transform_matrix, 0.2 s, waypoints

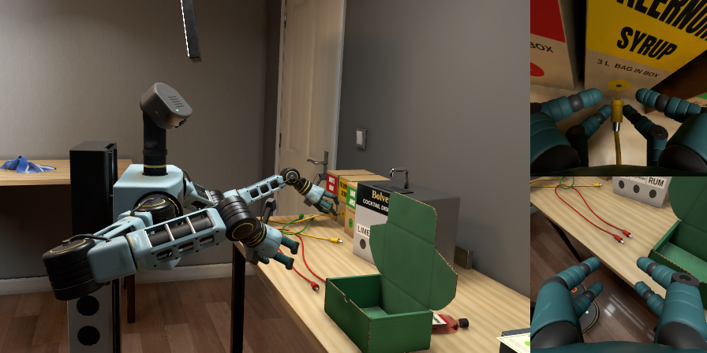R 353 -286 154, 51 64 -57, 79 -62 0, 44, tips 19 -30 131, 19 30 131, -19 30 131, -19 -30 131. L 690 477 66, 82 -2 -57, 19 -93 31, 33, tips 19 25 110, 19 -25 109, -19 -15 132, -19 12 132. Base. Camera 168 -1393 546, 13 97 -18, 99 -12 4
right matrix: 0.353 0.785 0.509 0.353 0.450 -0.619 0.643 -0.286 0.820 0.001 -0.572 0.154; gripper: 0.044; thumb: 0.019 -0.030 0.131; index: 0.019 0.030 0.131; middle: -0.019 0.030 0.131; ring: -0.019 -0.030 0.131
left matrix: 0.539 0.190 0.820 0.690 0.364 -0.931 -0.024 0.477 0.759 0.311 -0.571 0.066; gripper: 0.033; thumb: 0.019 0.025 0.110; index: 0.019 -0.025 0.109; middle: -0.019 -0.015 0.132; ring: -0.019 0.012 0.132
base: 0.000 0.000 0.000

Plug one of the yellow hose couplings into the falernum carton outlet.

right matrix: 0.362 0.776 0.517 0.353 0.447 -0.631 0.634 -0.286 0.818 0.002 -0.576 0.154; thumb: 0.019 -0.031 0.131; index: 0.019 0.030 0.132; middle: -0.019 0.030 0.132; ring: -0.019 -0.030 0.132
left matrix: 0.539 0.190 0.820 0.700 0.364 -0.931 -0.024 0.479 0.759 0.312 -0.572 0.067; thumb: 0.019 0.025 0.109; index: 0.019 -0.024 0.110; middle: -0.019 0.000 0.126; ring: -0.019 -0.003 0.125
